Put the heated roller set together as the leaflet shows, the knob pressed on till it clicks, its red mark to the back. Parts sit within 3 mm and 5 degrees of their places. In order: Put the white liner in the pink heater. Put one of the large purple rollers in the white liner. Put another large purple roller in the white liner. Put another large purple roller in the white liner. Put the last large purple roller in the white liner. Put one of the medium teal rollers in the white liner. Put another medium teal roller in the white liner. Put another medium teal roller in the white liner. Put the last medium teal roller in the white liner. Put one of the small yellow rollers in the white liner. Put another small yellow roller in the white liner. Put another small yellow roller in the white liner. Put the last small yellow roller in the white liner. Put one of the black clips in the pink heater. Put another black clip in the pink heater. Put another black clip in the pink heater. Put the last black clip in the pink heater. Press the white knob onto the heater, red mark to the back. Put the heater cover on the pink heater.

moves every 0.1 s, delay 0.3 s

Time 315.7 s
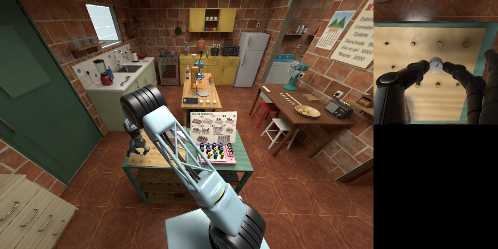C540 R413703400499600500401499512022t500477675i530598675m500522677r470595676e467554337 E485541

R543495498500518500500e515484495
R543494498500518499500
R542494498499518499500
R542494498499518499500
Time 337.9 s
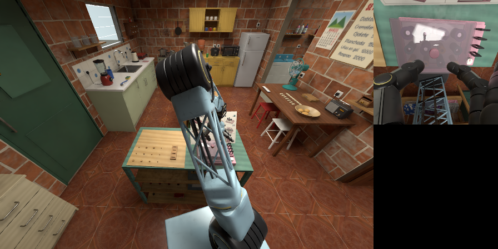C540 R552668408506600502600494497044t500466675i530619662m500532678r470625657e501527331 E485541

R500503501i500503497
hold
Ri500505496
Ri500506495
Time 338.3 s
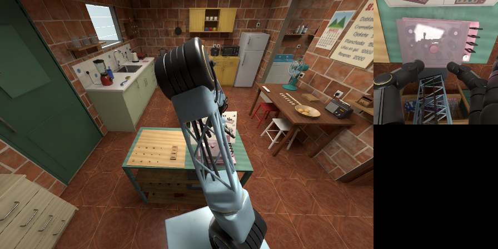C540 R552661408506600501600494497044t500466675i530616664m500532678r470625657e502524326 E485541

hold
Ri500505496
Ri500505496
Ri500505496
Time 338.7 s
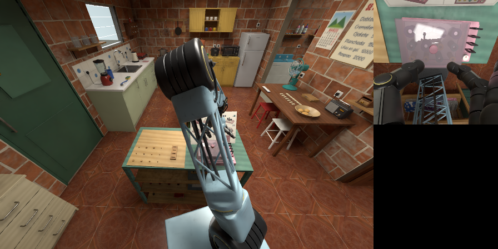C540 R552661408506600501600494497044t500466675i530618663m500532678r470625657e501524326 E485541

Ri500503497
hold
hold
hold
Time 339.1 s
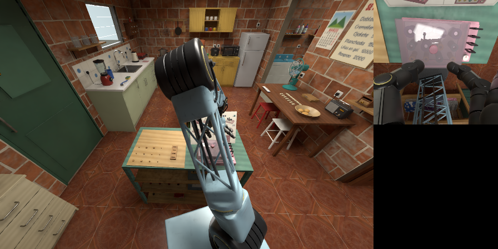C540 R552661408506600501600494497044t500466675i530623659m500532678r470625657e501524326 E485541

hold
hold
hold
hold
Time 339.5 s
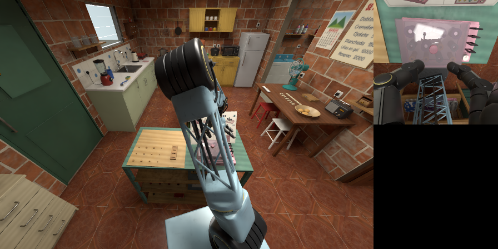C540 R552661408506600501600494497044t500466675i530624657m500532678r470625657e501524326 E485541

hold
hold
hold
hold
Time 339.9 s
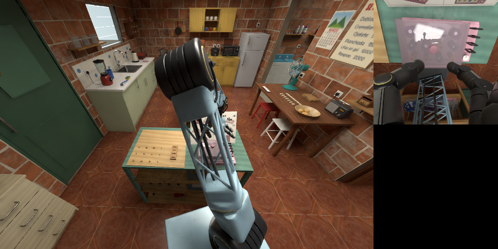C540 R552661408506600501600494497044t500466675i530624657m500532678r470625657e501524326 E485541

done
